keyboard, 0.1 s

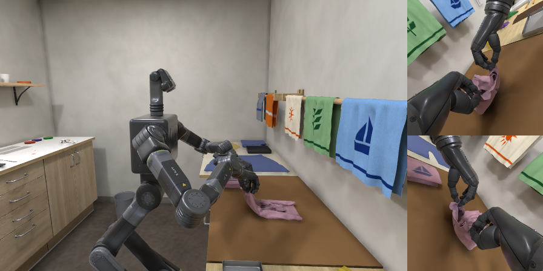R 205 464 1093, 18 97 14, 76 -23 61, 0, tips 16 46 121, 21 54 124, 4 58 125, -13 53 122, -28 55 110. L 211 465 1206, 19 96 -20, -67 28 69, 0, tips 16 -44 122, 21 -58 125, 4 -56 124, -13 -52 122, -28 -55 109. Base. Camera 1390, 0 18 98, 100 1 0

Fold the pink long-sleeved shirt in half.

R> d7 r4 s1 j1 L> d8 r5 s1
